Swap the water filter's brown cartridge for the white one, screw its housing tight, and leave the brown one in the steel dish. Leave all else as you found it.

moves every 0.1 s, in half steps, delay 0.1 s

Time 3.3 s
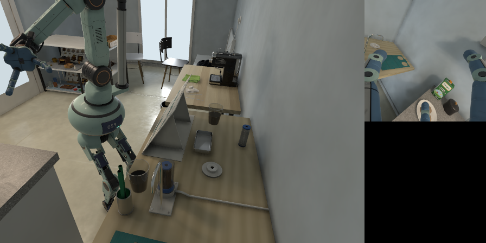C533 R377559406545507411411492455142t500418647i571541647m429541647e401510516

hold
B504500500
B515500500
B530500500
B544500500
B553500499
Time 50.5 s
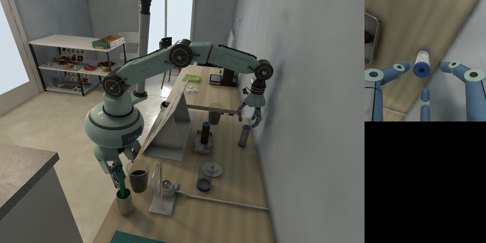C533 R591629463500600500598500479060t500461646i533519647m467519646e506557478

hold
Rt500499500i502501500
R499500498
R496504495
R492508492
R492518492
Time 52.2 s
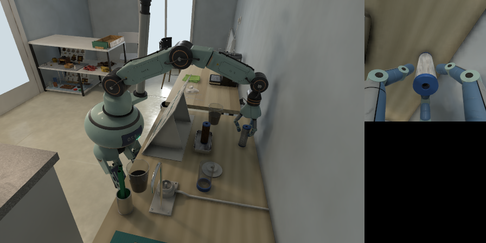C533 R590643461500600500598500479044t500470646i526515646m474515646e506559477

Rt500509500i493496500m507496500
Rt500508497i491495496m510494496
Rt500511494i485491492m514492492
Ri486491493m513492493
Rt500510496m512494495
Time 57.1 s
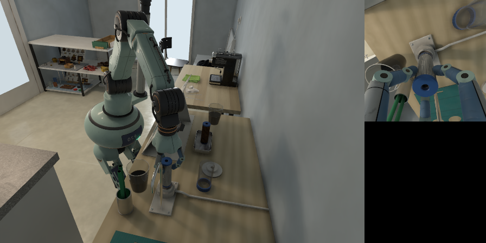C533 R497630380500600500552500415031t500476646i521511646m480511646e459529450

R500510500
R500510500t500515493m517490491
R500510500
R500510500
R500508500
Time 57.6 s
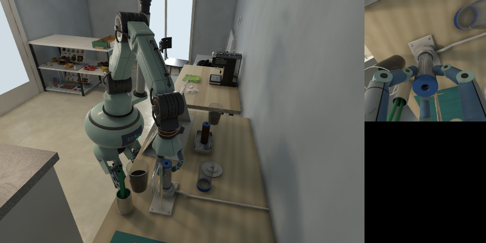C533 R497633380500600500552500415031t500476646i521511646m480511646e459530449

R500508500
R500510500
R500510500
R500510500
R500500500
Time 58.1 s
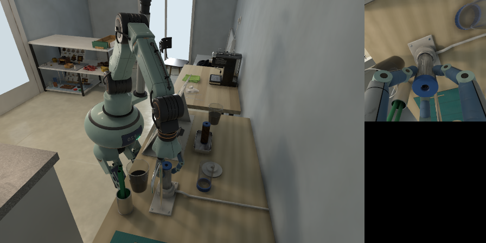C533 R497635380500600500552500415031t500476645i521511645m480511645e460531448

hold
hold
Ri482488490m516491492
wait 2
Rt500512495i485490493m513492494
Rt500505498i494496498m505497498
Rt500499500i501500500m499500500
Rt500497500i503501500m498501500
Rt500496500i504502500m496502500
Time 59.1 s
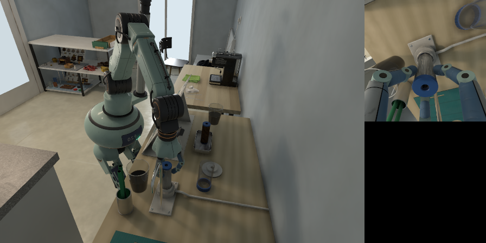C533 R497634380500600500552500415035t500474646i523512646m478512646e460531448

Rt500493500i506504500m493505500
hold
Rt500496501m496503501
Rt500495501i505503501m495503501
R500492500t500490501i509506501m491505501
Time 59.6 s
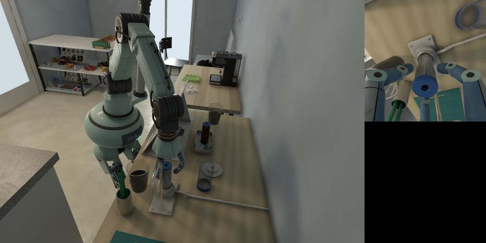C533 R497635380500600500552500415051t500466647i529516646m471517646e460531448

R500482500t500491500
R500466500500504500500
R498450501499508498500
R497436503499512498500
R499426507500514500500
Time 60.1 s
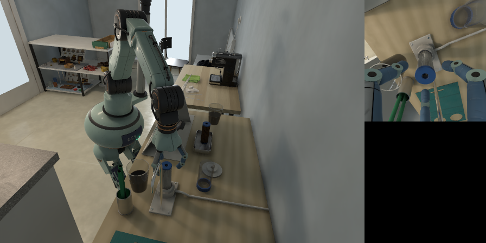C533 R497624381501600499547499412069t500457647i537522647m463521647e457527452

R508434510
R517450510500494500500
R528476510501472502500
R540494512503452501500
R548506512505436502500
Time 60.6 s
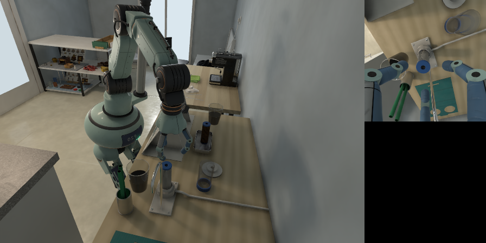C533 R503613384500600500561500421069t500457647i537522647m463521647e458526455

R549510514505430502500
R551512513505426502500
R551514513505428502500
R551514513504428500500
R549514514504428500500
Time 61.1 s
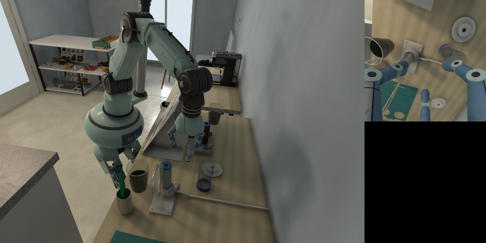C533 R517616388497600503597504478069t500457647i537522647m463521647e466531452

R548512512504428500500
R547512509504428498500
R545514505500428496500
R543516504500430494500
R534520503498440494500
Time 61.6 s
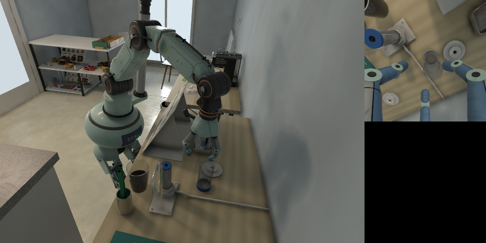C533 R529620390497600503589501545069t500457647i537522647m463521647e473537450

R529526501498450494500
R520528502498464496500
R513526501497478497500
R506522500497488499500
R502516499
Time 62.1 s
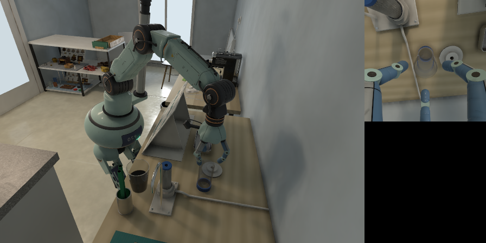C533 R534627391499600500572501570069t500457647i537522647m463521647e475539450

R500508500
hold
hold
R500508500
R502516499i499499500m501500500
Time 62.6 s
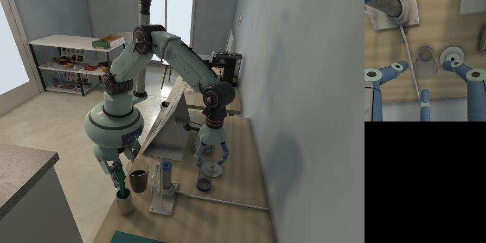C533 R534628391500600500572501570069t500457647i537522647m463521647e475539450

R502528499t500506499i492495498m508495498
R502536499t500503500i497498500m503499500
R502530499t500508499i490494498m510494498
R500520500t500500501i502501501m498501501
R500510500
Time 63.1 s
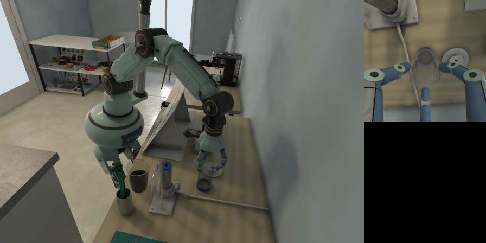C533 R535636391499600500572500570055t500463646i531518646m470517646e477542448

Ri504503501m495503501
Ri502501500m498501500
Rt500506500i495497500m505497500
Ri495497500m507496500
Rt500506500i495497500m505497500
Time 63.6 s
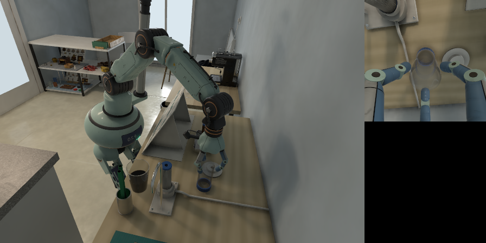C533 R535636390499600500572501570055t500465647i531518647m470518647e477542448

Rt500501500i499500500
Rt500513496i484491495m515492495
Rt500525490i471483486m528484486
Rt500532485i463478477m536479477
Rt500529486i464479479m535480479
Rt500528487i465480480m534480480
hold
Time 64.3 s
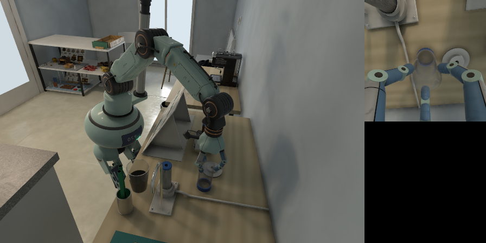C533 R535636390499600500572501570049t500469646i529517646m472517646e477542448

hold
R500492500i465479479m535480479
R498480501
R496462500500496500500
R489444500502492499500
R480426498502484499500
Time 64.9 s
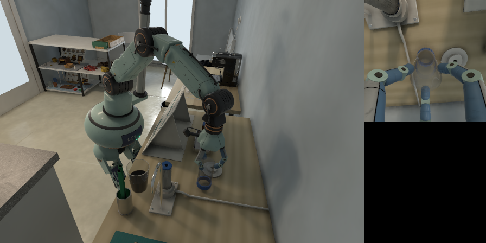C533 R534630390500600500570500571049t500469646i529517646m472517646e475539450

R468414496500476500500
R457406490500468500500
R446408485501460502500
R437414478502454504500
R430420477503452501500
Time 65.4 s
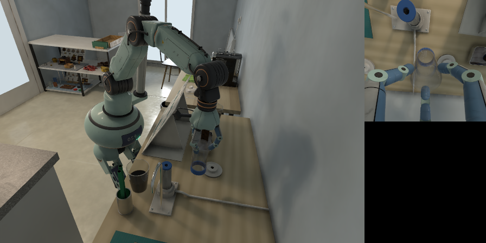C533 R523607388500600500547500589049t500469646i529517646m472517646e466530453

R424428478503454501500
R420434479501456502500
R428454484500464500500
R437474489500472500500
R453504491501480502500
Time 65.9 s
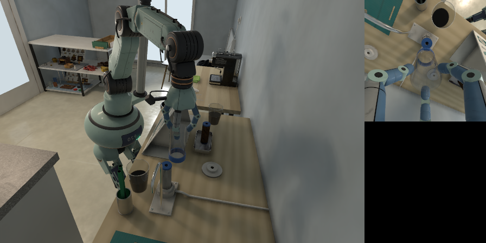C533 R503590382500600500509499600049t500469646i529517646m472517646e456524456

R469526493498486501500
R486550497
R496564500500498500500
R500570500
R500572500
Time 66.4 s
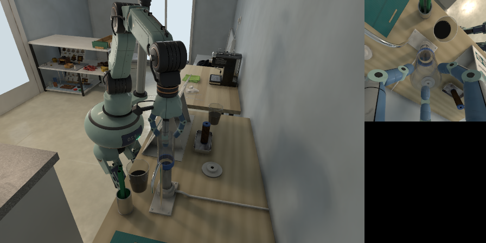C533 R497601380500600500500500600049t500469646i529517646m472517646e455524456

R500570500
R500566500
R502558499
R502544499
R500528500
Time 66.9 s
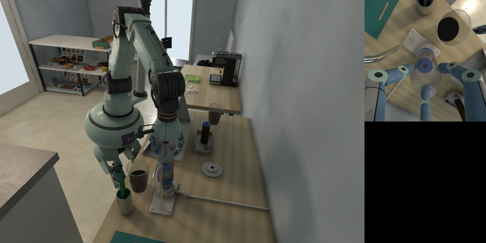C533 R497620380500600500500500600049t500469646i529517646m472517646e457527452

R498518501
hold
hold
hold
R502500499
R504502498
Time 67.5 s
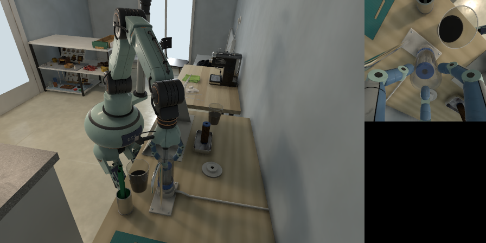C533 R497623380500600500500500600049t500469646i529517646m472517646e458528452

R502506499i464480479
R500508500
R500508500
R500508500
R500508500
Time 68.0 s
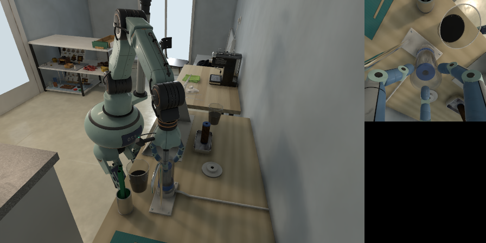C533 R497625380500600500500500600049t500469646i529517646m472517646e458528451

R500508500
R500500500
hold
Rm536481479
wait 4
R500500500500510500500
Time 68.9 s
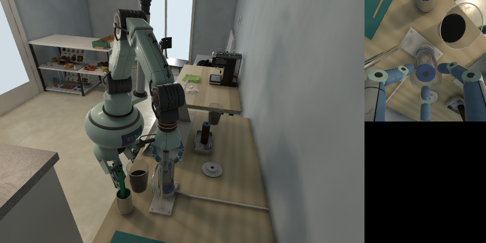C533 R497626380500600500500500600049t500469646i529518646m472517646e458528451

R500500500500524500500
R500502500500542500500
R500502500500562500500
R500502500500584500500
R498502501498600501500
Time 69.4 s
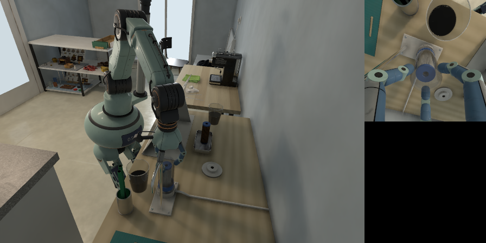C533 R497626380500600500547500588049t500469646i530517646m472517646e458528451

R498502501498608501500
R500502500500608500500
R501502502500608500500
R501502502497608499500
R501502502497608499500i463480478
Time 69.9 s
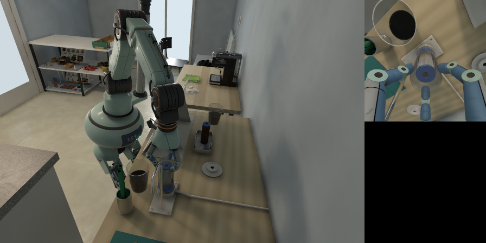C533 R497626380500600500600500505049t500469646i530517646m472517646e458528451

R501502502500608500500
R501502502500608500500
R502502499500610500500
R502502499497610499500
R502502499497608499500
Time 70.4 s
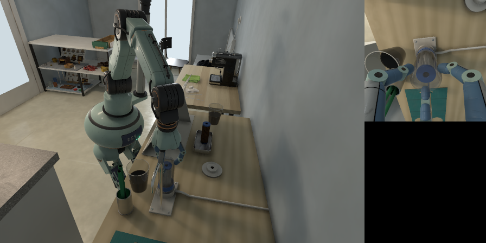C533 R497626381500600500556500417049t500468646i529517646m472517646e458528451

R502502499500608500500
R502502499500608500500
R502502499498610501500
R501502497498610501500
R501502497497608499500
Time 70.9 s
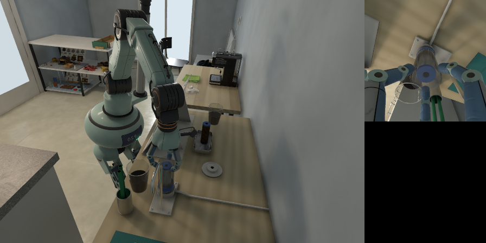C533 R497626381500600500457500410049t500469646i529517646m472517646e458528451

R499502498497608499500
R499502498498608501500i463480478m537480478
R499502498500606500500
R499502498500600500500
R499502498498586501500t500522491i470484485m529484485
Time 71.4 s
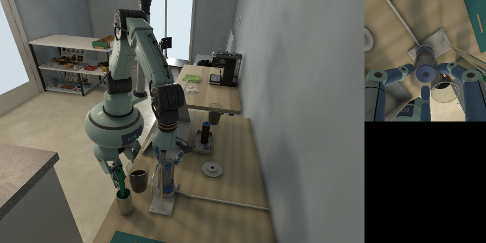C533 R497626381501600500401501488049t500468646i529517646m472517646e458528451

R499502498498550501500t500508498i489494497m511494497
R498502501500518500500t500499500i501500500m499501500
Rt500497500i503501500m498502500
Rt500496500i504503500m496502500
Rt500494500i504503500m495503500
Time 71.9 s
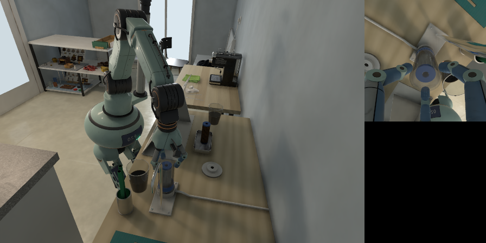C533 R497626381500600500401500512056t500464646i532518646m469518646e458528451

Rt500495500
R500500500500494500500i501501500
R501500497500466500500m499500500
R501500497501434502500
R499500498501414502500
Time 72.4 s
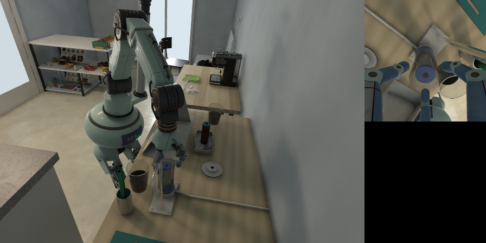C533 R497627380500600500401500485065t500460646i535521646m465520646e458529451

R500500500500404500500
R500498500500400500500
R500498500500400500500
R500500500502398499500
R500500500503400501500
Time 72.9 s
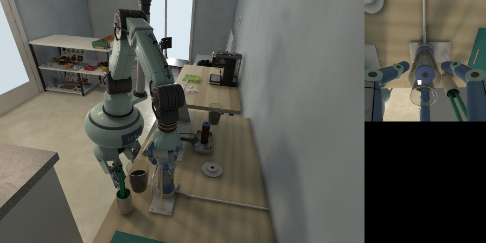C533 R497626380500600500454500411065t500460646i535521646m465520646e458528451

R500500500501400502500
R500500500500400500500
R500500500502398499500
R500500500503400501500
R500500500501400502500
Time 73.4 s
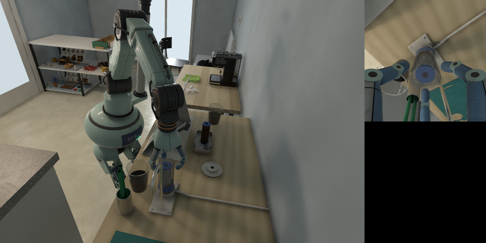C533 R497626380500600500547500411065t500460646i535521646m465520646e458529451

R500500500500400500500
R500500500500398500500
R500500500500400500500
R500500500503398501500
R500500500503398501500
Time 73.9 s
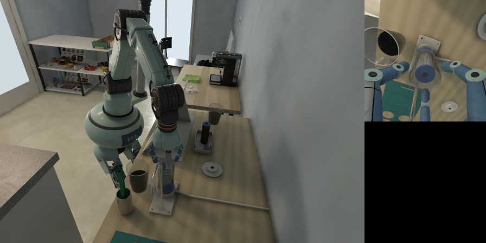C533 R497626380500600500599500487065t500460646i535521646m465520646e458528451

R500502500500400500500
R500500500500398500500
R500500500500400500500
R500500500501400502500
R500500500501400502500
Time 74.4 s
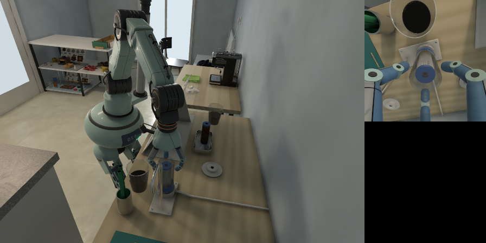C533 R497626380500600500568500574065t500460646i535521646m465520646e458529451

R500500500500400500500t500504500i496497500m504498500
R500500500500408500500
R500500500500420500500t500504500i496497500m504498500
R500500500500454500500t500504500i496498500m504498500
Rt500504500i496498500m504498500
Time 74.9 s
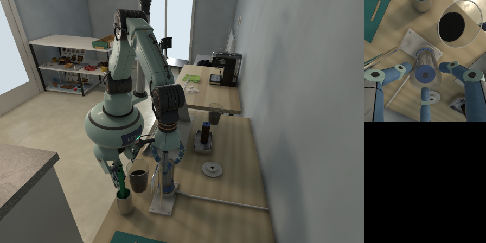C533 R497626380500600500499500600055t500464646i531518647m469518646e458528451

Rt500502500i496498499m504498499
R500500500500508500500t500511496i484490494m516491494
R500500500500538500500t500521492i473483487m527484487
R500500500500572500500t500522491i471483485m529483485
R500500500500596500500t500520492i472485486m527484487
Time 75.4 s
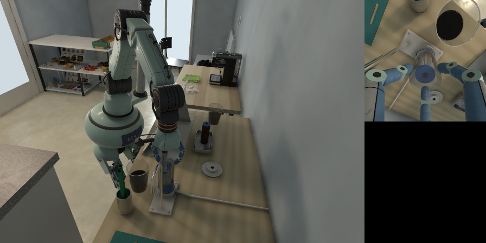C533 R497627380500600500527500596050t500467646i529516646m471516646e458528451

R500500500500604500500t500519493i473486487m526485488
R500498500499606498500i473487488m525486489
R500498500497608499500i474487488
R500500500498608501500t500518493m524486489
R500500500500610500500
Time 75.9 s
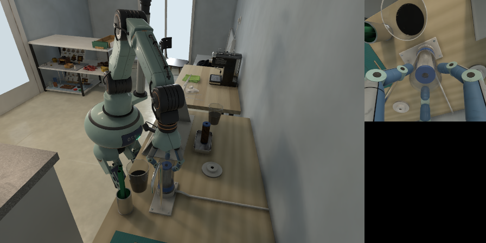C533 R497627380500600500596500528050t500467645i529516646m471516646e458529451

R500498500499610498500
R500498500499608498500
R500500500500610500500
R500500500498610501500
R500498500498610501500
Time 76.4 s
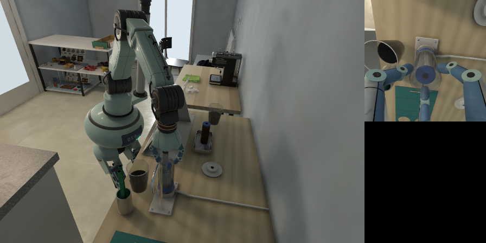C533 R497627381500600500572500431050t500467645i529516646m471516646e458529450

R500498500497610499500
R499500498497610499500
R500500500500610500500
R500498500500608500500
R499498498498610501500t500519493i473488488m526486488
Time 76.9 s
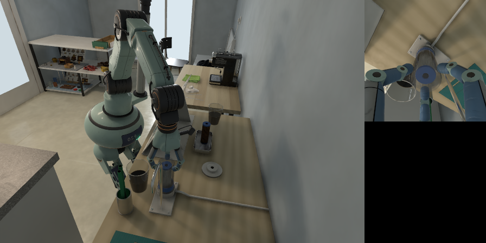C533 R497627381500600501477501403050t500467645i529516646m471516646e458529450

R500500500498608501500
R500500500497610499500
R499498498498608501500
R499498498498606501500
R499500498498600501500
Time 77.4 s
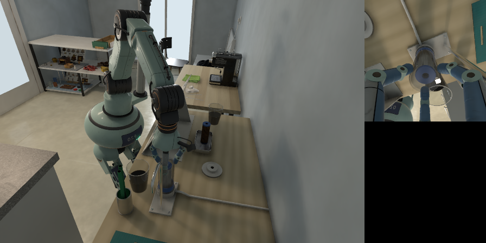C533 R497627381500600500404500470050t500467645i528517646m470516646e458529451

R499498498500584500500t500514495i479490492m521489492
R499498498500552500500t500505499i493496498m507496498
R500498500498518501500t500499500i501500500m499500500
R500500500t500497500i503501500m498501500
R500500500500500500500t500496500i503502500m497502500
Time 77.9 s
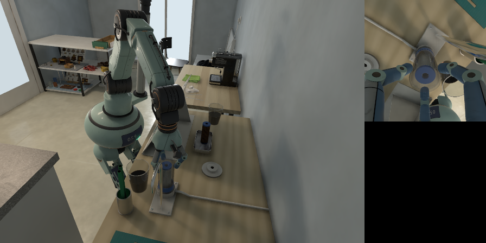C533 R497627380500600500401500511055t500465646i530518646m468517646e458529451

hold
Rt500499500
R500500500500494500500t500499500i502501500m499501500
R500500500500466500500t500498501i502501500m499501500
R500500500500434500500i502501500m499501500
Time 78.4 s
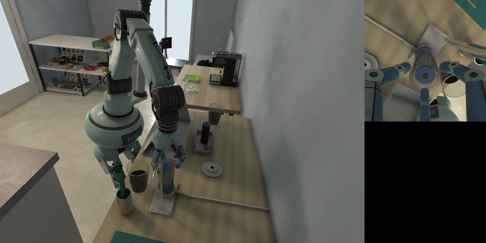C533 R497627380500600500400500500061t500462646i533519646m466519646e458529451

R498500501501414502500m499501500
R498500501501402502500t500499500
R500500500502400499500
R500500500502400499500
R500500500500400500500
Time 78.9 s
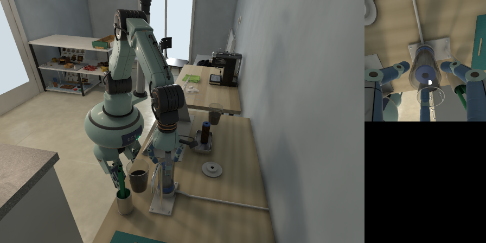C533 R497627380500600500437500422064t500460646i534520646m465520646e458528451

R500500500501398502500
R500500500501400502500
R500500500502398499500
R500500500502398499500
R500500500501398502500
